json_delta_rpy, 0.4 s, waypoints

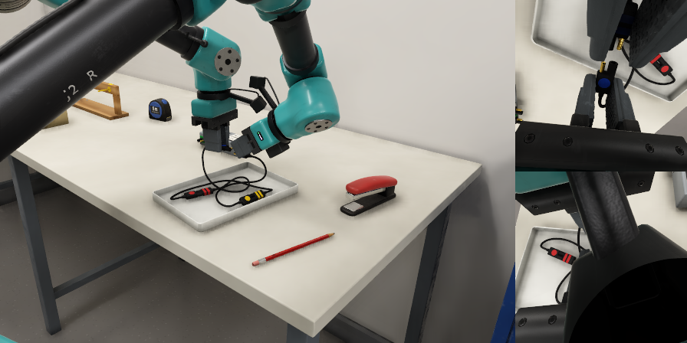R 678 -242 899, 10 81 -57, 99 -12 -1, 16. L 688 -175 890, -1 -5 -100, -99 12 0, 16. Camera -87 -621 1214, 84 38 -40, 42 -91 2

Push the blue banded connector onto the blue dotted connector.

{"right": {"position": {"x": 1.2, "y": 1.2, "z": 1.5}, "rotation": {"roll": 0.3, "pitch": 0.1, "yaw": 0.2}, "grip": 0.01}, "left": {"position": {"x": -0.1, "y": -0.4, "z": 0.0}, "rotation": {"roll": 0.0, "pitch": 0.0, "yaw": -0.1}, "grip": 0.00}}
